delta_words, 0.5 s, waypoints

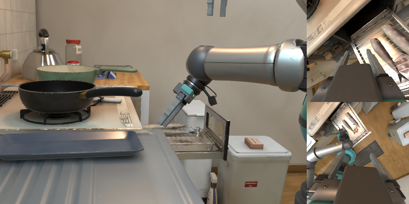R 206 -48 1188, 0 100 0, 60 0 80, 80. L 45 307 1095, -60 78 -14, 24 35 90, 55. Camera 1061, 1 21 98, 100 -4 0

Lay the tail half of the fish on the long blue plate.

R right 0 L right 28 up 11 away 75 tipaway 23 ccw 18 tipright 15
